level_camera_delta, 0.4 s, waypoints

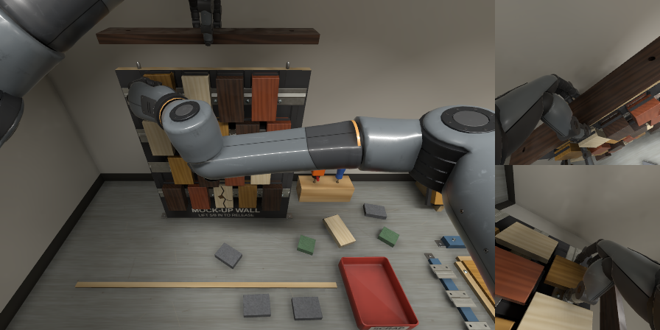R -186 214 489, -1 14 99, -99 -14 1, 31, tips 16 14 123, 27 79 125, 6 44 72, -13 40 64. L -74 98 525, 0 100 0, 0 0 -100, 52, tips 17 -11 124, 27 -79 125, 6 -80 125, -16 -80 121. Base. Head 0 40. Camera 676, 0 64 77, 100 0 0

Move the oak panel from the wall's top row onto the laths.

R500482499500500500485t502521497i498479496m500500496r500500496 L500499499500500500485t502472495i499516497m500509498r500504500 B500500500
